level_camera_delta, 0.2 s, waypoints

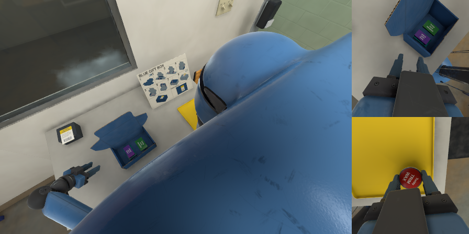R 280 884 527, -15 97 18, 77 0 63, 58. L -438 731 86, 22 80 56, 93 -1 -36, 39. Base. Head -49 62. Camera 922, 0 88 47, 100 0 0

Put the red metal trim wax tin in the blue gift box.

R500484500500500500490 L500500500 B500500500 E501500
